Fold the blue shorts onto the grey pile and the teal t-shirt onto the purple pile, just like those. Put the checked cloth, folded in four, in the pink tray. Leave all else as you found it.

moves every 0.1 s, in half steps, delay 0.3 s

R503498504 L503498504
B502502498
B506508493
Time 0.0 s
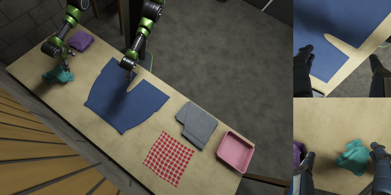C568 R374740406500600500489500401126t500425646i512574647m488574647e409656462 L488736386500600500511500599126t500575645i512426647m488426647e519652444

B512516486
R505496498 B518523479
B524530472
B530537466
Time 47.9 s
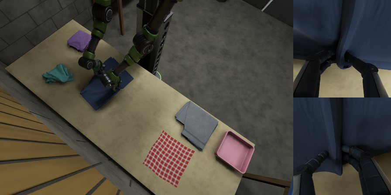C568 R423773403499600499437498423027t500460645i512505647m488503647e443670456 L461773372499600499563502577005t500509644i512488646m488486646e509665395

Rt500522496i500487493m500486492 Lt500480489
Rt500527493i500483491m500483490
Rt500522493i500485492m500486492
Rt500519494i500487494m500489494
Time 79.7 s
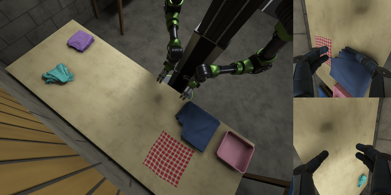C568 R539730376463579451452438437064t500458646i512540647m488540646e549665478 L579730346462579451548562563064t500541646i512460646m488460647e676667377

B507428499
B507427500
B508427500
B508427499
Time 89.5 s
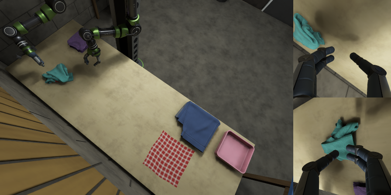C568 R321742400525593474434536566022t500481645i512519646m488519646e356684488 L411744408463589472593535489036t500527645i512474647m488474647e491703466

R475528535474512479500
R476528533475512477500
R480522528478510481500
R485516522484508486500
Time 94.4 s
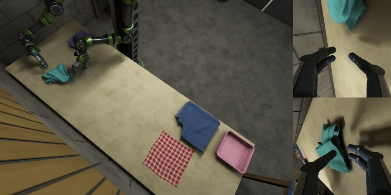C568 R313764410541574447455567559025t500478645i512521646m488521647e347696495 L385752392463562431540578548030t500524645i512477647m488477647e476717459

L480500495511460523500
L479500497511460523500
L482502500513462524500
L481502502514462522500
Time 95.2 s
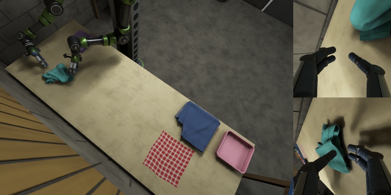C568 R313764410541574447455567559025t500478645i512521646m488521647e347696495 L378753389481563425489575566030t500524645i512477647m488477647e468716455

L481506511519462520500
L481506513520464518500
L482508516520464518500
L481506517520464518500
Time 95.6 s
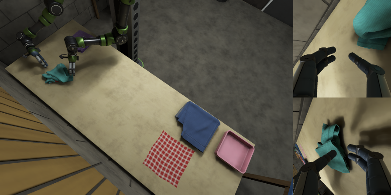C568 R313764410541574447455567559025t500478645i512521646m488521647e347696495 L375754391491569428465565567030t500524645i512477647m488477647e464715454

L481506522523462517500
L480506524523462517500
L477506525524464516500
L476506526524464516500
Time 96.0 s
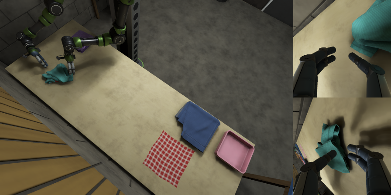C568 R313764410541574447455567559025t500478645i512521646m488521647e347696495 L371756394498577436443552564030t500524645i512477647m488477647e461714452

L476504528525464516500
L475502530526464515500
L474500532526466515500
L470500535529466514500
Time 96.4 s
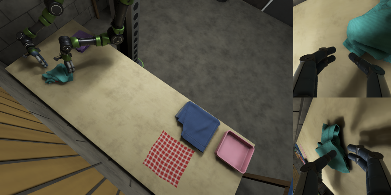C568 R313764410541574447455567559025t500478645i512521646m488521647e347696495 L367757399504586449425537555030t500524645i512477647m488477647e457712451

L470500535529466514500
L470500535529466514500
L470498536529466514500
L467492537530468512500
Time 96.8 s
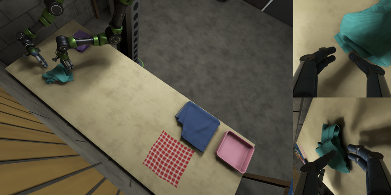C568 R313764410541574447455567559025t500478645i512521646m488521647e347696495 L362758405506593465412522542030t500524645i512477647m488477647e453711450

L466490539530468512500
L467490537531468510500
L471492533526472510500
L477494525521480508500
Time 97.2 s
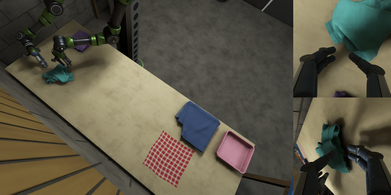C568 R313764410541574447455567559025t500478645i512521646m488521647e347696495 L356758412504599483404509526030t500524645i512477647m488477647e450710449

L489496515511488505500
hold
hold
hold
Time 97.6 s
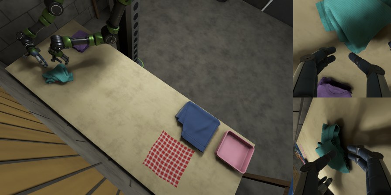C568 R313764410541574447455567559025t500478645i512521646m488521647e347696495 L350757417501600499401501511030t500524645i512477647m488477647e448709448

hold
hold
hold
L504498500
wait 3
L502504501500504500500
L503514499502508501500
L503524499500514500500
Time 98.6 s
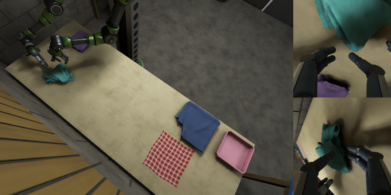C568 R313764410541574447455567559025t500478645i512521646m488521647e347696495 L350756418500600500400500510030t500524645i512477647m488477647e448709448

L504532497500518500500
L502536496500520500500
L502538496500522500500
L499538497500520500500
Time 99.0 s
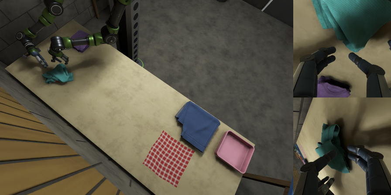C568 R313764410541574447455567559025t500478645i512521646m488521647e347696495 L350759418500600500401500515030t500524645i512477647m488477647e447709448

L499540497500516500500
L496538498
L496536498
L496530498
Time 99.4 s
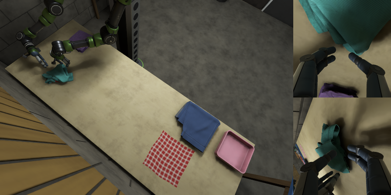C568 R313764410541574447455567559025t500478645i512521646m488521647e347696495 L350766417501600500404501528030t500524645i512477647m488477647e446708446

L500524500
L502514501
hold
hold
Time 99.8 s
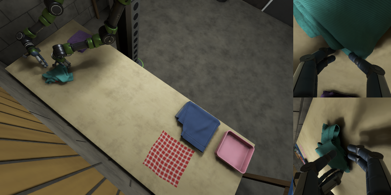C568 R313764410541574447455567559025t500478645i512521646m488521647e347696495 L349772417501600500405501530030t500524645i512477647m488477647e444707446

hold
L502502501t500497501i500504500m500504500
L499502502500500500500t500496501i500505500m500505500
L496502503i500505500m500505500
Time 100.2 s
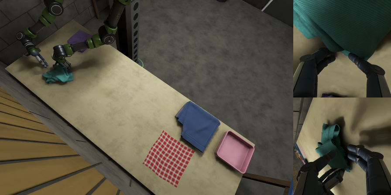C568 R313764410541574447455567559025t500478645i512521646m488521647e347696495 L348774417500600500405500530029t500523645i512477647m488477647e444707445

L498504504t500495500i500505500m500505500
L498504504t500495500i500505500m500505500
L498504504t500495500i500505500m500505500
L498502504t500495500i500505500m500505500
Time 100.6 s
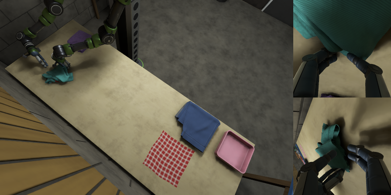C568 R313764410541574447455567559025t500478645i512521646m488521647e347696495 L347774417500600500405500530019t500519645i512482647m488482647e443706445

L498502504t500496500i500505500m500505500
L496502503t500496500i500505500m500505500
L496502503t500496501i500505500m500505500
Lt500496501i500506500m500505500
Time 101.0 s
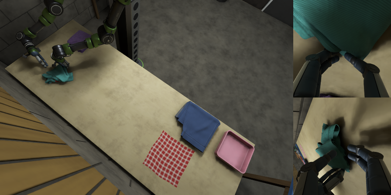C568 R313764410541574447455567559025t500478645i512521646m488521647e347696495 L346774417500600500405500530008t500513645i512488647m488488647e443706445

Lt500496501i500506500m500505500
Lt500495500i500506500m500506500
Lt500495500i500506500m500506500
Li500503499m500503500
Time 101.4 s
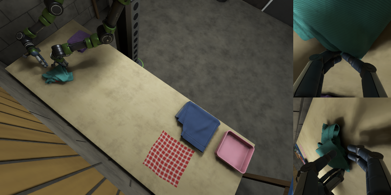C568 R313764410541574447455567559025t500478645i512521646m488521647e347696495 L345773417500600500405500530000t500508646i512493647m488494647e442705445

Lt500490495i500510495m500508496
Lt500480489i500518491m500515492
Lt500475484i500522488m500520488
Lt500477486
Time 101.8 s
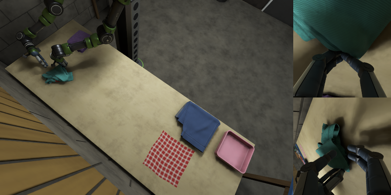C568 R313764410541574447455567559025t500478645i512521646m488521647e347696495 L345773417500600500405500530000t500505646i512495648m488497647e441705445

Lm500518490
L504500502
L504500502
L506498505
L510494507
L514488513
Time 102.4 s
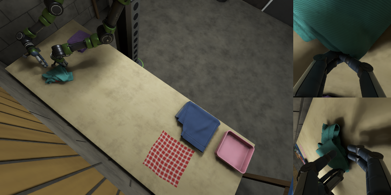C568 R313764410541574447455567559025t500478645i512521646m488521647e347696495 L345774417500600500405500530000t500501644i512499646m488499646e442705445

L516486517
L520486518i500518490
L524490520
L520490518
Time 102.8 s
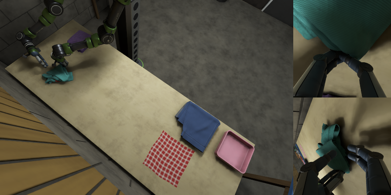C568 R313764410541574447455567559025t500478645i512521646m488521647e347696495 L347773419500600500405500530000t500501644i512499646m488499646e444707446

L516494514
L509494509
hold
hold
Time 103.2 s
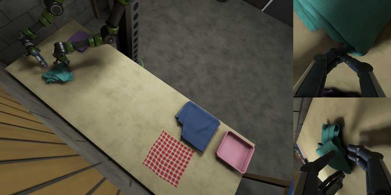C568 R313764410541574447455567559025t500478645i512521646m488521647e347696495 L350771422500600500405500530000t500501643i512499646m488499646e448709449

Lt500504502i500497501m500497501
hold
hold
Li500500499
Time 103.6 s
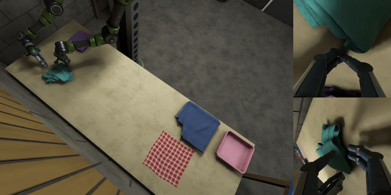C568 R313764410541574447455567559025t500478645i512521646m488521647e347696495 L351771423500600500405500530000t500502644i512499646m488498646e448709449

Li500500499
hold
Lt500501500
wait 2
Lm500500499
hold
Lt500500499
Lm500501500
Lt500499500i500501500
Lt500499500i500501499
R505498498499500502500t500493500i500507500m500507500 L506496501t500501501i500499500m500499500
R505498494497498507500t500492500i500508500m500508500 L515490501499502502500t500513502i500488501m500488501
R509500486494496517500m500507500 L528484498t500528502i500478501m500474501
R511502481490492526500 L543474498496504503500t500531501i500474501m500469501
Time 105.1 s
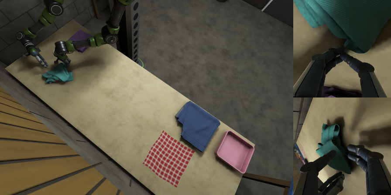C568 R313764410541574447455567559025t500478645i512521646m488521647e347696495 L351771423500600500405500530000t500503644i512496646m488496647e448709449

R514504476486488533500 L552466498496504505500t500524499i500474499m500475499
R513504473486488535500 L559464497494504504500t500513499i500483499m500486499
R513504473486488533500 L562466496494504504500i500491499
R513504477489492524500 L562470494495506502500
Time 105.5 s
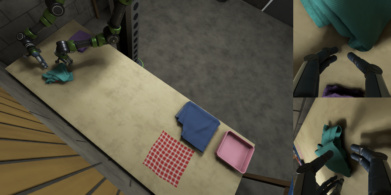C568 R314765407534576445446564555041t500470645i512528647m488529647e350698495 L356768423499600499405499532041t500531646i512474648m488471648e455712451

R514506484494496513500 L565474493495508502500
R512504488 L566476491495508502500
R511504490499500502500 L566478491494508504500
R511502490 L568478492494508504500
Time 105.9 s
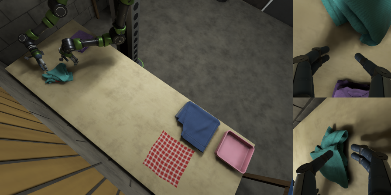C568 R316766403524577441432557546041t500470645i512529647m488529647e353699494 L366762422496600495406498535060t500539646i512462647m488462647e465715454

R513504491 L568478492494508504500
R513504491 L568478492494508504500
R513504491 L568478492494508504500
R513504491 L567478489492508503500
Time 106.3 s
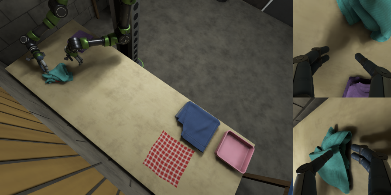C568 R318767401523577441431556546041t500470645i512529647m488529647e353699493 L378758420493599492408497539060t500539646i512462647m488462647e475717458

R511504492 L563480492493508501500
R510502494 L552484493495506502500
R507500494 L537488496497504501500
R505500498 L521492497
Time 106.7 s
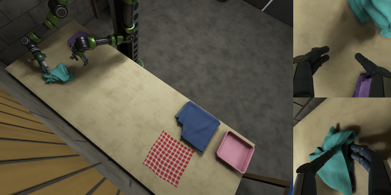C568 R320768399523577441431556546041t500470645i512529647m488529647e354699492 L389754418490599488410497544060t500539646i512462647m488462647e483717462

hold
hold
hold
hold
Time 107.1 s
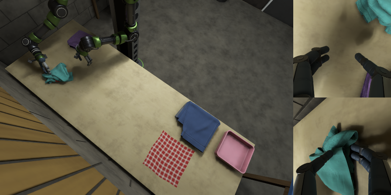C568 R320769398523577441431556546041t500470645i512529647m488529647e354698491 L395752417489599487411497546060t500539646i512462647m488462647e486717464

R506496501t500502500i500498500m500497500
R511496501t500504500i500495500m500495500
R513496501t500504500m500495500
R513498501t500504500i500495500m500495500
R513498501t500504500i500495500m500495500
R513498500t500504500i500495500m500495500
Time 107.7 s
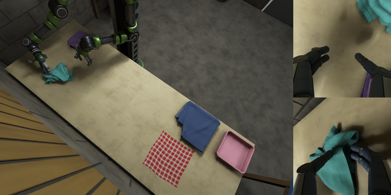C568 R321768398523577441431556546036t500473645i512526646m488526647e355699492 L395752417490599487411497546060t500539646i512462647m488462647e486717464

R513496500t500504500i500495500m500495500
R513496501t500504500i500495500m500495500
R510498502t500504500i500495500m500495500
Rt500504500i500495500m500495500
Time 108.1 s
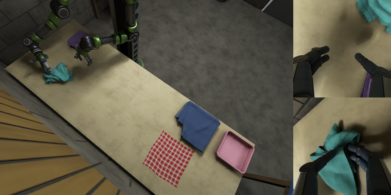C568 R323768398523577441431556546026t500478645i512520646m488520647e357701493 L395752417490599487411497546060t500539646i512462647m488462647e486717464

Rt500504500i500495500m500495500
Rt500504500i500495500m500495500
Rt500504500i500495500m500494500
Rt500504500i500495500m500494500
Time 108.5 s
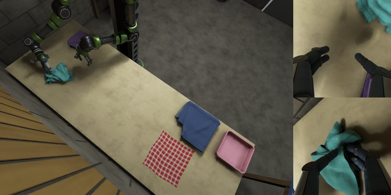C568 R324768398523577441431556546016t500482645i512515647m488515647e358702493 L395752417490599487411497546060t500539646i512462647m488462647e486717464

Rt500505500i500495500m500494499
Rt500505500i500494500m500493499
Rt500506500i500494500m500493499
Rt500502499i500493499m500493499
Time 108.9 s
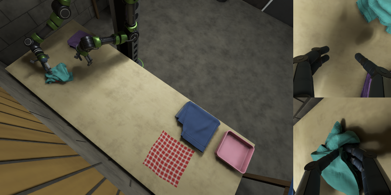C568 R324768398523577441431556546007t500486646i512510647m488510647e358702493 L395752417490599487411497546060t500539646i512462647m488462647e486717464

Ri500493499m500492499
Rt500509496i500494497m500492496
Rt500519492i500488494m500487493
Rt500527487i500483490m500481489
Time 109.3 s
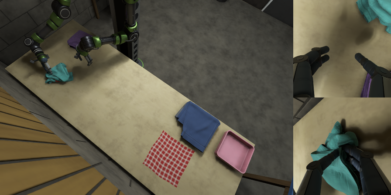C568 R324768398523577441431556546004t500486647i512506648m488508648e358702493 L395752417490599487411497546060t500539646i512462647m488462647e486717464

Rt500527485i500481489m500479488
Rt500526486m500479489
Ri500482490
hold
hold
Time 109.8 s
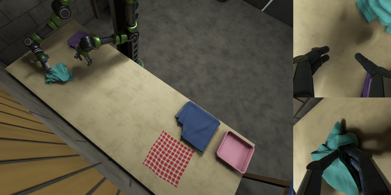C568 R324768398523577441431556546000t500489645i512503646m488506647e358702493 L395752417490599487411497546060t500539646i512462647m488462647e486717464

hold
R502496501 L502498501
R502488501e497488496 L502490501e498490499
R502474501e497474496 L502476501e498476499
R502460501e497458496 L502460501e498460499
R502448501e498452499 L502448501e498452499
R502436501e502452501 L502438501e496450498
R502436501e504452502 L502438501e495450497
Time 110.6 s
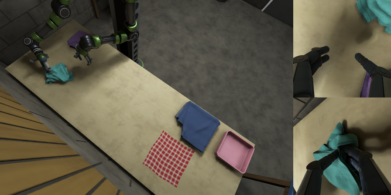C568 R324765398523577441431556546000t500489645i512503646m488506647e358698493 L395749417490599487411497546060t500539646i512462647m488462647e486714464

R502444501e500450500 L502444501e496450498
R503450504e498448499 L501450503e498450499
R503450504e496446498 L501452503e498450499
R501446503e498446499 L502450501e498448499
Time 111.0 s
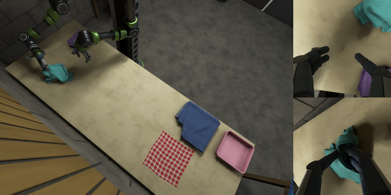C568 R324754397523577441431556546000t500489645i512503646m488506647e358690494 L395738417490599486411497546060t500539646i512462647m488462647e486705464

R502446501e497446496 L504448502e498448499
R502446501e497446496 L504448502e498448499
R502448501e497446496 L502448501e498448499
R502446501e499446497 L502448501e496448498
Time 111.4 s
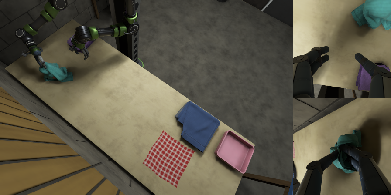C568 R324745398523577441431556546000t500489645i512503646m488506647e358681494 L395730417490599487411497546060t500539646i512462647m488462647e486696464

R502446501e499446497 L502446501e496448498
R502448501e497446496 L502448501e498448499
R504448502e497446496 L502448501e498450499
R504450502e497446496 L502452501e498450499
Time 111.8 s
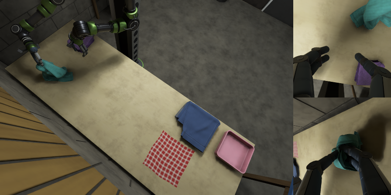C568 R324736398523577441431556546000t500489645i512503646m488506647e358672494 L395720417490599487411497546060t500539646i512462647m488462647e486687464

R504456502e494444495 L502458501e500450500
R501468503e493452492 L501470503e500458500
Re492470494
hold
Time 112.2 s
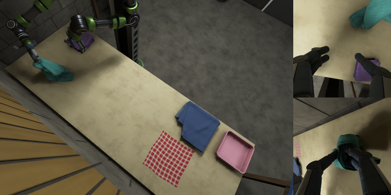C568 R324728398523577441431556546000t500489645i512503646m488506647e358663494 L395712417490599487411497546060t500539646i512462647m488462647e486678464

R502496501
L502496501
hold
hold
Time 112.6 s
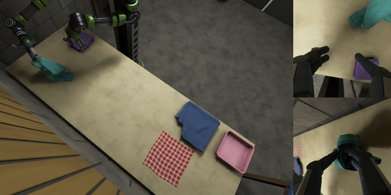C568 R324726398523577441431556546000t500489645i512503646m488506647e358659493 L395710417490599487411497546060t500539646i512462647m488462647e486675464

L494510490499506497500t500498500i500502500m500502500
L483524479498512495500t500490500i500510500m500510500
L467540462498520490500t500497500i500503500m500503500
L454552452497526488500t500489498i500509499m500509499
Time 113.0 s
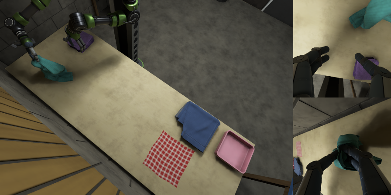C568 R324726398523577441431556546000t500489645i512503646m488506647e358659494 L395710417490599487412497547060t500539646i512462647m488462647e486675464

L447556444498532486500t500495500i500505500m500506500
L444556440500534487500
L445548439501536489500t500495499i500504499m500505499
L446540441502536490500t500486496i500511498m500511497
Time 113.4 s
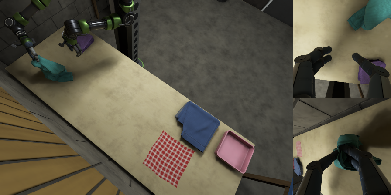C568 R324726398523577441431556546000t500489645i512503646m488506647e358659493 L388719409495599486420504559041t500529645i512471646m488471646e475674456

L449532443503536493500t500500501i500501500m500499500
L452524447506536492500t500504502i500498501m500497501
L455518450507538494500
L457510455509538495500
